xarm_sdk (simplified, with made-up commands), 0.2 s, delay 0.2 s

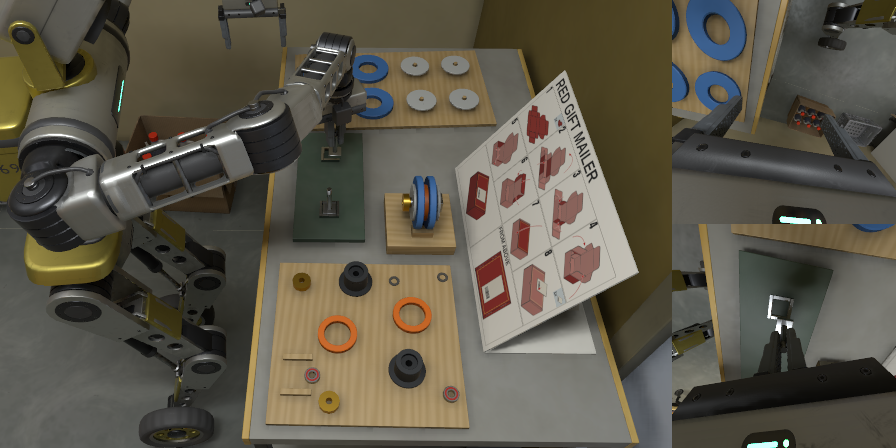R 467 83 88, 0 0 -100, 96 27 0, 9. L 323 350 142, 0 0 -100, -100 5 0, 110. Base. Camera 364 -737 909, 8 59 -80, 99 -12 0
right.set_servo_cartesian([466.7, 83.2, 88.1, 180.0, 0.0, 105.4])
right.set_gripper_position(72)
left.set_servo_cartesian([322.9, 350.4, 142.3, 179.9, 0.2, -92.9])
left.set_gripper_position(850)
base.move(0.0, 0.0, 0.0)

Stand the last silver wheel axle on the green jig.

right.set_servo_cartesian([459.4, 104.1, 75.1, 180.0, 0.0, 105.2])
right.set_gripper_position(49)
left.set_servo_cartesian([322.9, 350.6, 142.3, 179.9, 0.2, -92.9])
